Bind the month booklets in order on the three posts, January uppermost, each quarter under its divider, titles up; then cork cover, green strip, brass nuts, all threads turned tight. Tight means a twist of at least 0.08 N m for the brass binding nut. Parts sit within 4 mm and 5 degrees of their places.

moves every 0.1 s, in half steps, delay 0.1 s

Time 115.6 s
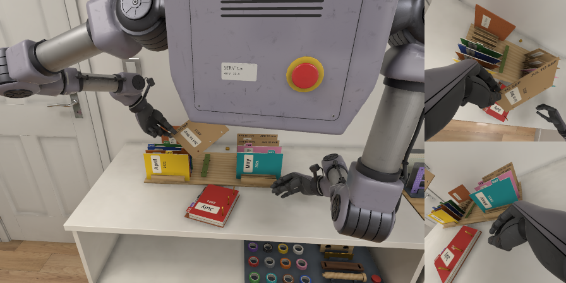C527 R552654447412547503511515598004t515537625i521557625m505557625r488557622l470558610e569596351 L464610470583547469519425437000t515458623i521447625m505448624r488458556l472461552e390538401

L524566421472484483500
L522570423470484483500
L523574431471486484500
L521580435472484486500t506469483i499518491m500515492r500499500l500499499
L520578445474486487500
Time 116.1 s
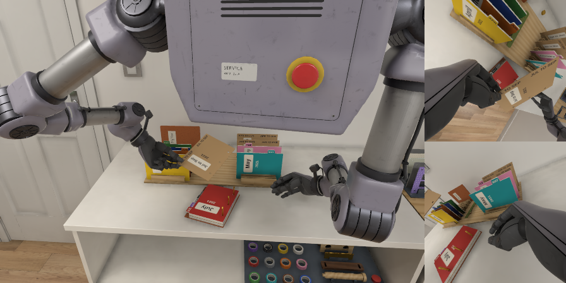C527 R552654447412547503511515598004t515537625i521557625m505557625r488557622l470558610e569596351 L471630448594522474512407465000t515458623i521447625m505448624r488458556l472461552e402562379

L515576457475488488500
L512564475480490490500
L508552486484492494500
L505538494489494498500
L503524497
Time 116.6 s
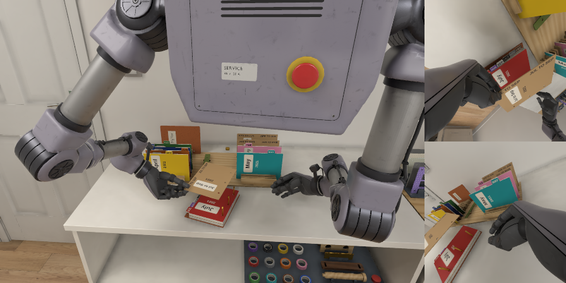C527 R552654447412547503511515598004t515537625i521557625m505557625r488557622l470558610e569596351 L475646439598508480505401484000t516458623i521447625m505449624r488457556l472460551e414574374

L500512500499500499500
hold
hold
L500500500
hold
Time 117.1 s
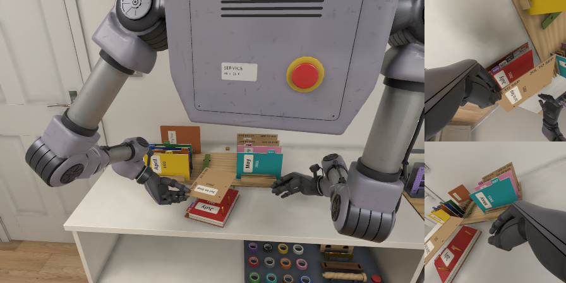C527 R552654447412547503511515598004t515537625i521557625m505557625r488557622l470558610e569596351 L475649439598507481504401486000t516458623i521447625m505449624r488457556l472460551e417577374

L503504500501500501500
L507510498503500503500
L511516497504500504500
L510518495503500506500
L508518497502500504500
L506520497
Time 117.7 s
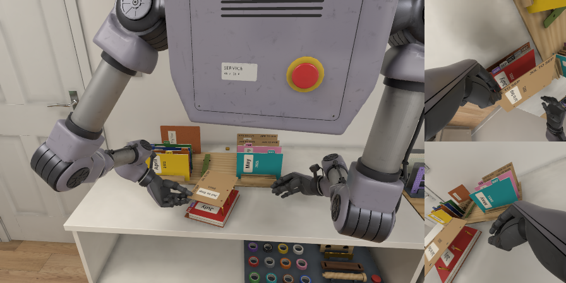C527 R552654447412547503511515598004t515537625i521557625m505557625r488557622l470558610e569596351 L477652438598510481507402484000t516458623i521447625m505449624r488457556l472460551e421579372

L504520498501500501500
L500518500
L500516500501500501500
L500516500503500503500
L500512500503500508500
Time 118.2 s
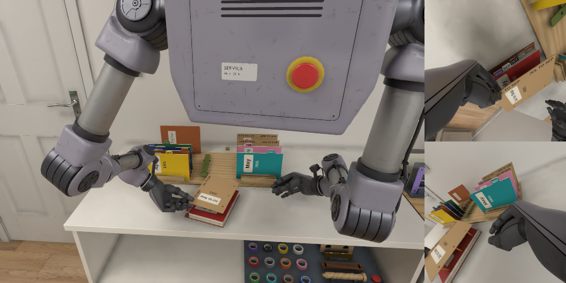C527 R552654447412547503511515598004t515537625i521557625m505557625r488557622l470558610e569596351 L478658438598512481509402483000t516458623i521447625m505449624r488457556l472460551e425582372

L503504500505500515500
L503500500506500514500
hold
L500500500
hold
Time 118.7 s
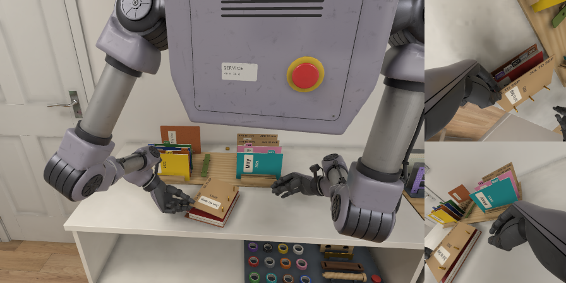C527 R552654447412547503511515598004t515537625i521557625m505557625r488557622l470558610e569596351 L478659438596521482517404479000t516458623i521447625m505449624r488457556l472460551e427583369

hold
L500500500502500504500t502484493i499510496m500507496
L501500499503500506500t499500500i500501500m500501500
L501502499503500506500t500501500i500499500m500499500
L501502499502500504500
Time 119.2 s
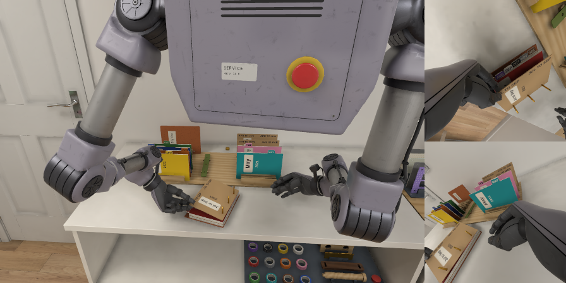C527 R552654447412547503511515598004t515537625i521557625m505557625r488557622l470558610e569596351 L478660438595524482520405478000t515460624i521446625m505448625r488457556l472460551e428583368

L501502499503500506500t500500499i500499499m500499499
L500502500503500506500i500499500m500499500
L489500500t500502500i500497500m500496500
L473500505t500503500i500496500
L459498506t500502500i500498500m500498500
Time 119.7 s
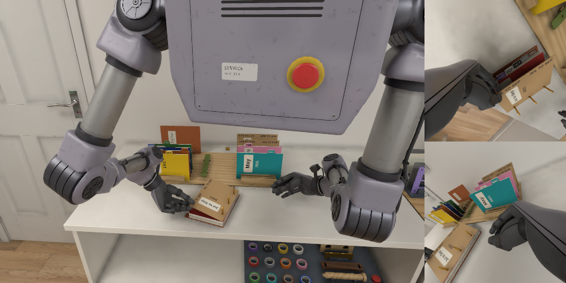C527 R552654447412547503511515598004t515537625i521557625m505557625r488557622l470558610e569596351 L477660438594528483524406476003t516461623i521443625m505445625r488457556l472460551e428583367

L455490510501500501500
L461476510505506507500m500499500r500501503l500501503
L468460514509512511500t500501501m500498500r500501505l500501504
L470452521516518515500t500502501r500501505l500501504
L464450530519520518500r500501505l500501505
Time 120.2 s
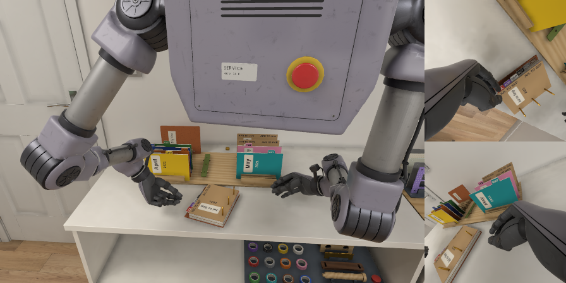C527 R552654447412547503511515598004t515537625i521557625m505557625r488557622l470558610e569596351 L465653441590537477529410467007t515464624i521441625m505442625r488458560l472461554e415574371

L463456537518522519500r500501505
L461460540518522519500r500501504l500501504
L459462544521522519500m500500501l500501502
L458466546521522519500
L458468548521522519500
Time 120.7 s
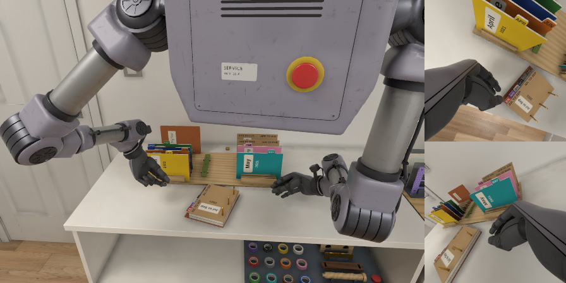C527 R552654447412547503511515598004t515537625i521557625m505557625r488557622l470558610e569596351 L455643451577555469535422448008t515465624i521441625m505441625r489460565l473462559e406566377

L458472548519522520500
L457474547519522520500
L458476548519522518500
L460478550521522519500
L461482548519520520500
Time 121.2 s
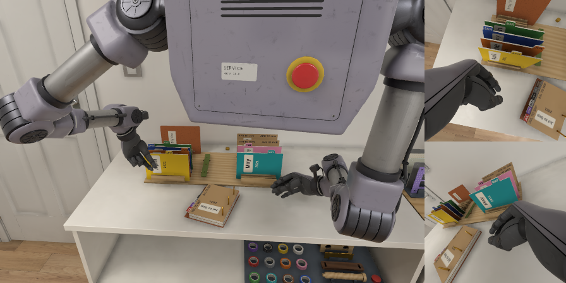C527 R552654447412547503511515598004t515537625i521557625m505557625r488557622l470558610e569596351 L442637464558574467534440427008t515465624i521441625m505441626r489460565l473462559e399558386

L462484547519520520500
L461484548519522520500
L462486550521522519500
L465488547521522519500
L468492544518520519500
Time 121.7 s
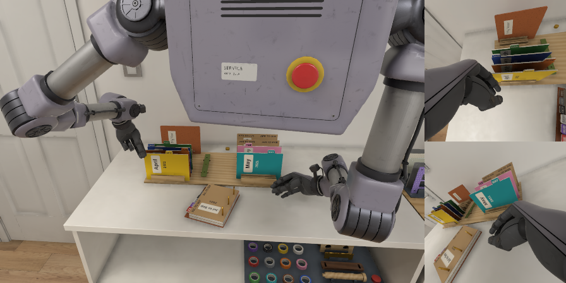C527 R552654447412547503511515598004t515537625i521557625m505557625r488557622l470558610e569596351 L430632479534590473526464410008t515465624i521441625m505441626r489460565l473462559e399558392

L471494544518520519500
L474496544521522519500
L473498541522522520500
L478502539519522520500
L483506536519522520500
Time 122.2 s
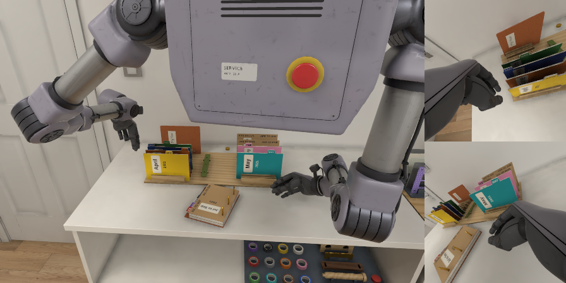C527 R552654447412547503511515598004t515537625i521557625m505557625r488557622l470558610e569596351 L422632490514598484513482402008t515465624i521442625m505441626r489460565l473462559e402562394

L490512532519522520500
L497516524521520519500
L505518518518518516500
L512520511515516514500
L517520505510510509500
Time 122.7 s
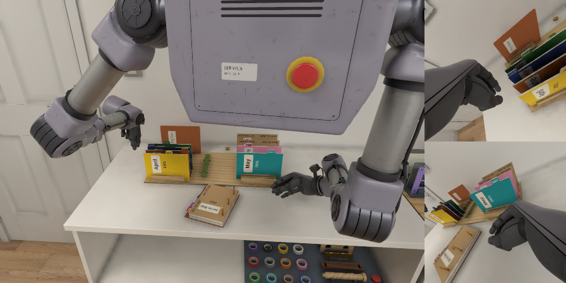C527 R552654447412547503511515598004t515537625i521557625m505557625r488557622l470558610e569596351 L420636498495600500495499400008t515465624i521442625m505441626r489460565l473462559e410571394

L518518501506506505500
L513510501503502503500
hold
hold
hold
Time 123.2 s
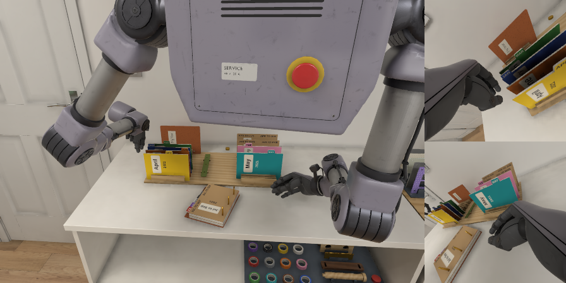C527 R552654447412547503511515598004t515537625i521557625m505557625r488557622l470558610e569596351 L423638498491600504491503400008t515465624i521442625m505441626r489460565l473462559e416577392

L508502500497500500500
L516504501
L517506502497502500500
L518506501
L524506500497500500500
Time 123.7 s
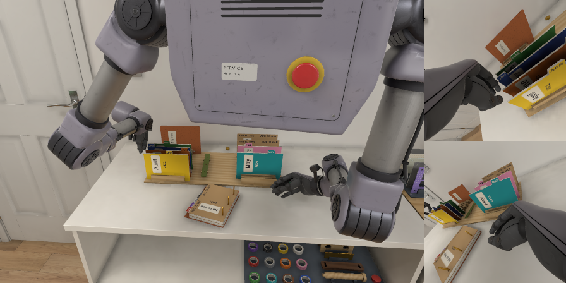C527 R552654447412547503511515598004t515537625i521557625m505557625r488557622l470558610e569596351 L426639498491600502491501400008t515465624i521442625m505441626r489460565l473462559e418579393

L530508497
L528508496500500500500
L522506496
L511502500
hold
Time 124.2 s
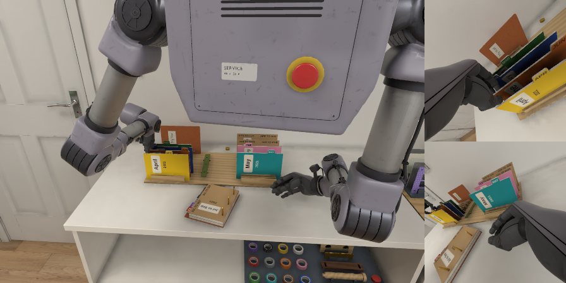C527 R552654447412547503511515598004t515537625i521557625m505557625r488557622l470558610e569596351 L433641498491600501491500400008t515465624i521442625m505441626r489460565l473462559e425583393

L500500500
hold
Lt500498500i500501500m500503500
Lt500495500i500505500m500506500
hold
Lt500495500i500505500m500506499
Lt500499500i500501500m500502499
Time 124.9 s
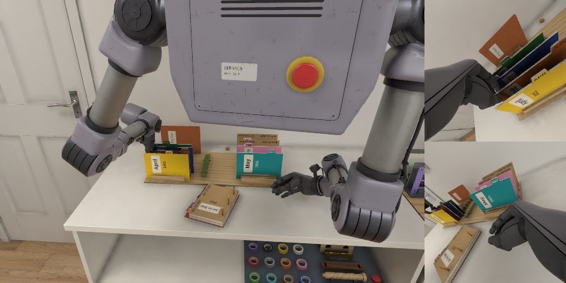C527 R552654447412547503511515598004t515537625i521557625m505557625r488557622l470558610e569596351 L433641498491600501491500400001t515462625i521445625m505446626r489460565l473462559e425583393

Lt501486494i500506497m500507496r500500499l500500499
L500500500t503473487i499512494m500513492r500500497l500500497
L500492500t505465481i499517492m500517490
L500480500t505467482m500517490r500500497
L500458500r500500497l500500498
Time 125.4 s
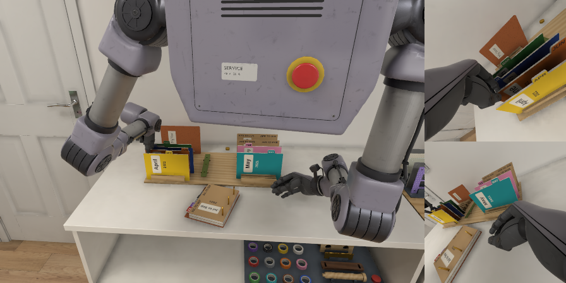C527 R552654447412547503511515598004t515537625i521557625m505557625r488557622l470558610e569596351 L433639498491600501490501400000t515459624i521447625m505447625r489460562l473462556e424583393

L500438500l500500498
L499416501r500500497l500500498
L499400501r500499497l500499498
L499396501
L500398497499498499500i499518491r500499498l500499498
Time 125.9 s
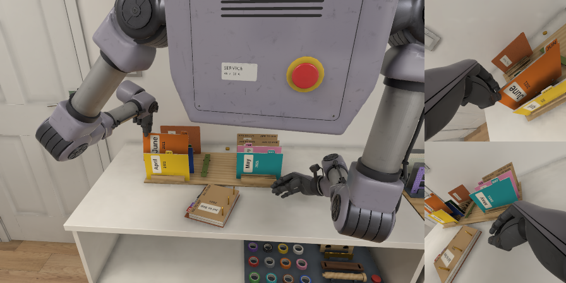C527 R552654447412547503511515598004t515537625i521557625m505557625r488557622l470558610e569596351 L433619498491600502491501400000t515459623i521446625m505448625r488459558l473462554e412574394

L503414494491492492500
L505438491480486484500r500499498l500499498
L511460485474484481500
L515476478472484483500
L520492469472482483500
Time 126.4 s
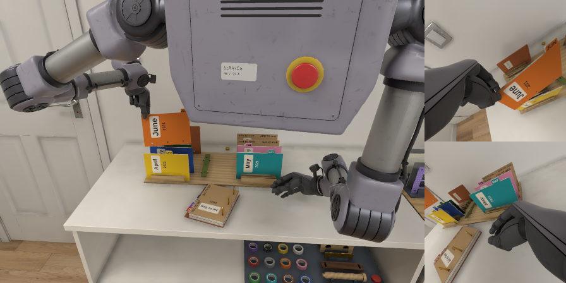C527 R552654447412547503511515598004t515537625i521557625m505557625r488557622l470558610e569596351 L435601494502599487500487401000t515459623i521446625m505448625r488458556l472460551e394547403

L523502466474482481500
L525510464474482481500
L525516461472482483500
L529520459472482483500
L528524458474482481500
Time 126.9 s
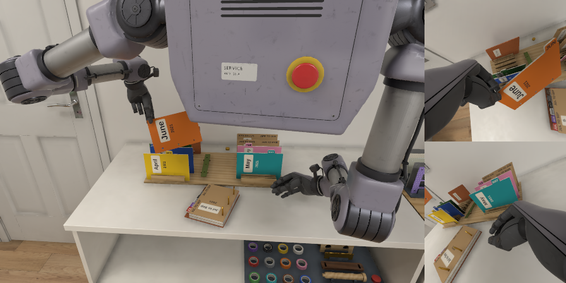C527 R552654447412547503511515598004t515537625i521557625m505557625r488557622l470558610e569596351 L442603483523591464513461409000t515459623i521446625m505448625r488458556l472460551e393543406

L529530456474482481500
L531532455474482484500
L532536453474480484500
L531540452474480481500
L532542451474482481500
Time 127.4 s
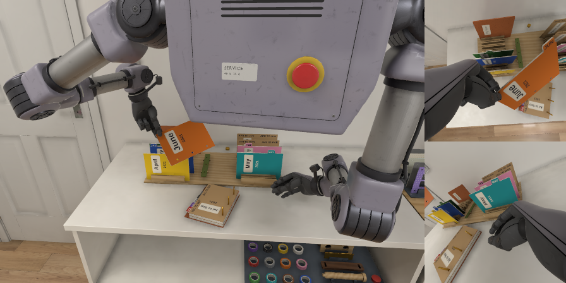C527 R552654447412547503511515598004t515537625i521557625m505557625r488557622l470558610e569596351 L453612469547572449520435426000t515458623i521446625m505448625r488458556l472460551e397553401

L535544450474482481500
L533546452475482483500
L532548451475480483500
L532550451475480483500
L532554451474482481500
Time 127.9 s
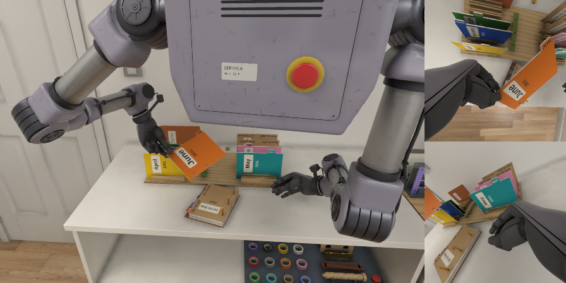C527 R552654447412547503511515598004t515537625i521557625m505557625r488557622l470558610e569596351 L463624455567549445519417448000t516458623i521446625m505448625r488458556l472460551e404565392

L532554453474482481500
L531556455475480483500
L529558456475480483500t504469483i498519490m500515491r500499500l500499500
L529556459475482483500
L525552466480484484500
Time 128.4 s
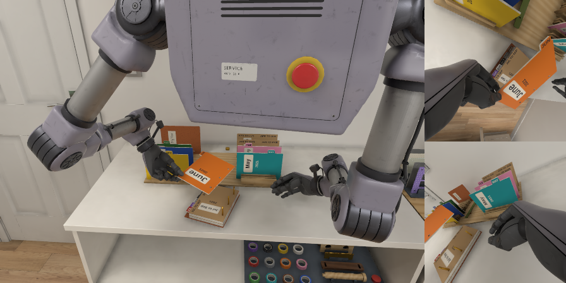C527 R552654447412547503511515598004t515537625i521557625m505557625r488557622l470558610e569596351 L471637444582525449511405470000t516459623i521446625m505448625r488457556l472460551e413574385

L519548474482486487500
L509540484485488489500
L505530491488492492500
L503522497494496497500
L503516500499498499500
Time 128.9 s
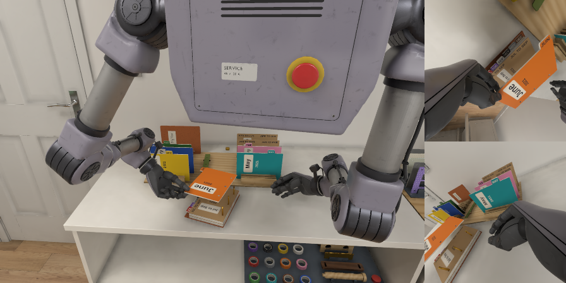C527 R552654447412547503511515598004t515537625i521557625m505557625r488557622l470558610e569596351 L475648439589509456502401486000t516458623i521446625m505448625r488457556l472460551e422581382

L501508499
hold
hold
hold
L504506498504498501500
L508512497509498502500
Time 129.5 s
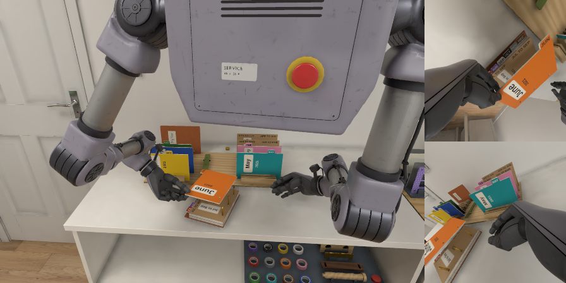C527 R552654447412547503511515598004t515537625i521557625m505557625r488557622l470558610e569596351 L476649439590508456502401486000t516458623i521446625m505448625r488457556l472460551e424583382

L511516494509500502500
L510516495509500502500
L507516498507498501500
L504518498
L503518500
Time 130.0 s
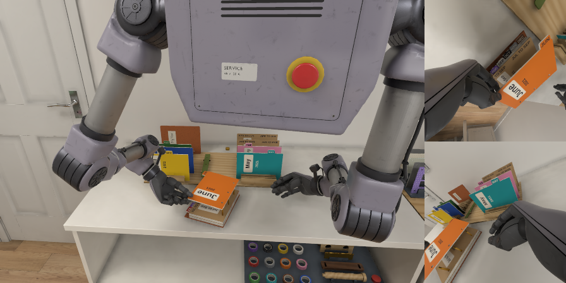C527 R552654447412547503511515598004t515537625i521557625m505557625r488557622l470558610e569596351 L478654438590513458504402478000t516458623i521446625m505448625r488457556l472460551e427585379

L500516500501500501500
L500516500
L500518500m500514492
L500512500503500508500
L501504499506500517500
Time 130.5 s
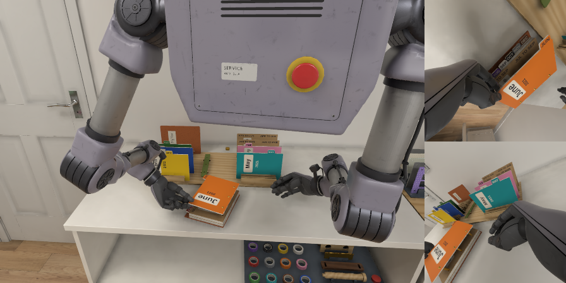C527 R552654447412547503511515598004t515537625i521557625m505557625r488557622l470558610e569596351 L478658438590514459505403478000t516458623i521446625m505448625r488457556l472460551e430586380

L503502497505500513500
hold
hold
L499498501
Lt503476489i499515493m500511494
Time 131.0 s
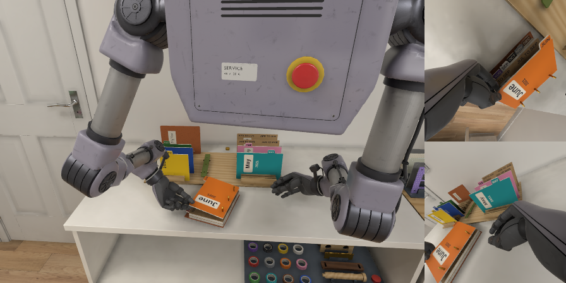C527 R552654447412547503511515598004t515537625i521557625m505557625r488557622l470558610e569596351 L478660438588523459513404475000t516458623i521446625m505448625r488457556l472460551e431586377

L500500500501500501500t501492497i500505498m500504498
L500500500502500504500t500501500i500499500m500499500
L503500500503500506500
L503500500503500506500t499500500m500499500
L501500499503500506500t500500499i500499500m500499500
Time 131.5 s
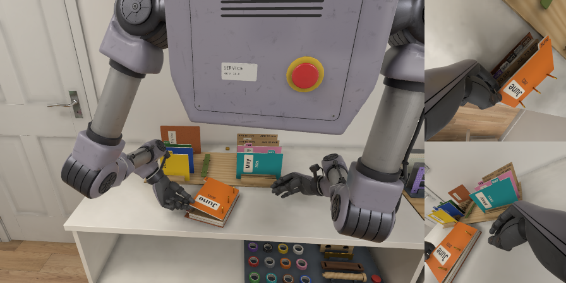C527 R552654447412547503511515598004t515537625i521557625m505557625r488557622l470558610e569596351 L479660438588526459516405473001t516461624i521444625m505447625r488457556l472460551e432587376

L499500499502500504500t500502500i500497500m500497500
L489500506t500503499
L475500512
L464496519t500501500
L458492519501500501500
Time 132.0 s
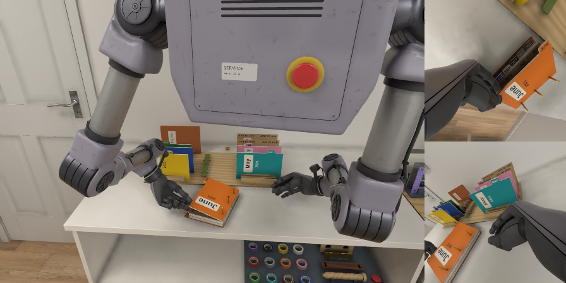C527 R552654447412547503511515598004t515537625i521557625m505557625r488557622l470558610e569596351 L474660440587528460518406472006t516464623i522441625m505444625r488457556l472460551e429585378

L464474524510502501500t500500501i500501500m500498500r500502504l500501503
L474454528520504499500t499501501r500503506l501502505
L492444536527506497500m500498500r500503506l501502506
L508440545532508497500r500501506l500502505
L525442550535508497500t500501500
